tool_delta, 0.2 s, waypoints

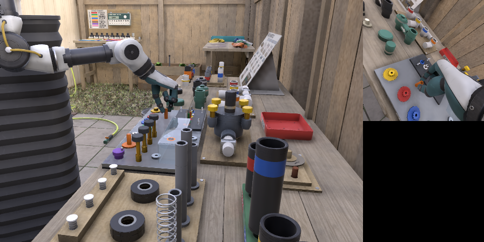R -49 276 917, 6 100 2, 94 -6 34, 1, tips 15 35 125, 16 57 126, 7 44 69, -10 40 61, -21 40 56. Base. Camera 326, 0 33 94, 100 0 0

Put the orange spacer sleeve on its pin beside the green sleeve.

R499500495500500500499t501506499i501494498m500500500r500500500l500500500 B500500500
